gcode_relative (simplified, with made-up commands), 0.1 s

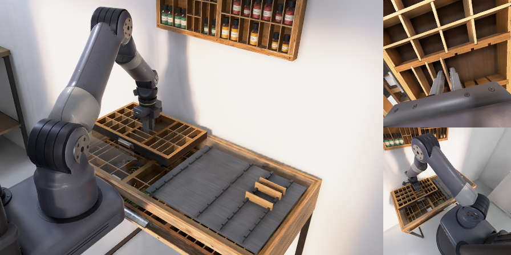R 562 189 23, 0 0 -100, 100 -1 0, 17. Base. Camera -343 -670 780, 70 50 -51, 60 -80 3

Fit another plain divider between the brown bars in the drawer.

G91 G1 X0.0 Y-0.1 Z3.7
